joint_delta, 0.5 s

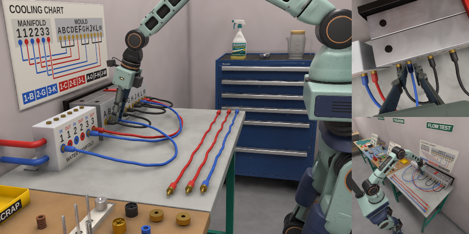R joints -2 54 2 78 -6 29 8, 720 28 76, 34 -1 -94, 0 -100 1, 23. Torso joints 433. Base. Camera 185 1081 398, 28 -92 -28, -96 -28 -3

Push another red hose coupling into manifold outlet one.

R534418570591489496397500
